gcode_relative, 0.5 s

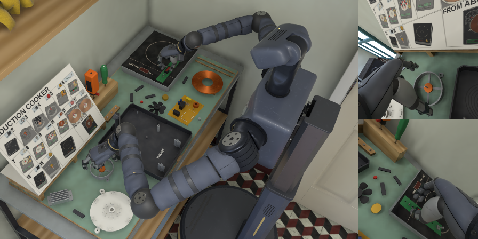R 567 -233 962, 0 0 -100, 99 13 0, 24, tips 15 27 125, 23 67 125, 7 67 126, -10 40 66, -22 39 59. L 555 310 891, 0 -1 -100, -71 -71 1, 96, tips 15 12 123, 24 -106 124, 6 -107 125, -10 -40 66, -22 -39 59. Base. Camera -16 934 2253, 24 -57 -79, -87 -48 8

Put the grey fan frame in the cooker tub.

T1 G91 G1 X0.0 Y0.0 Z0.0 A0.0 B0.0 C0.0 S24.0
T2 G91 G1 X0.4 Y0.2 Z-11.4
